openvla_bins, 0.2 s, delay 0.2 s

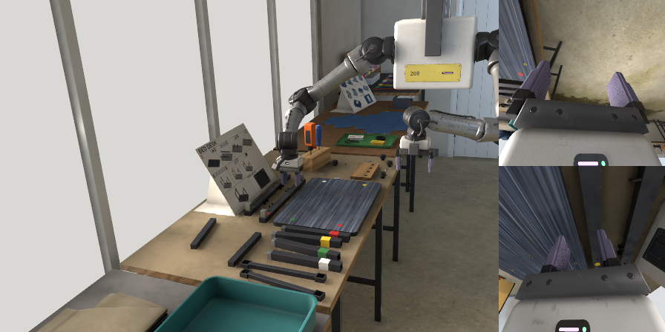R 169 62 1886, 8 94 32, -89 -7 44, 46. L 578 2 1622, 8 94 32, 90 7 -43, 94. Base. Camera 754, -8 -94 -32

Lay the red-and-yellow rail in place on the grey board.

122 133 128 128 128 128 125 128 128 128 128 128 128 255 128 128 128
